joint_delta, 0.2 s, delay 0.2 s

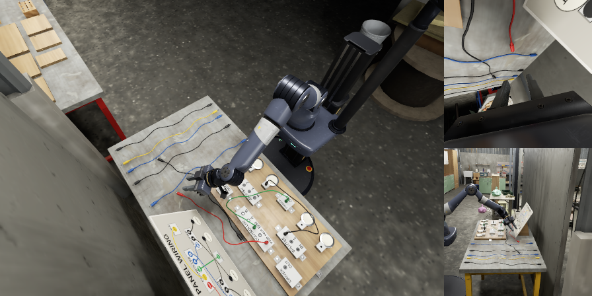R joints -11 56 65 -63 45 -74, 732 -14 125, 56 -53 -64, 76 64 13, 37. Torso joints 530. Base. Camera 841 326 1008, -32 -39 -87, -80 60 3

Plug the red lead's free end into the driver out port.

R509610455361463523500 B500500500
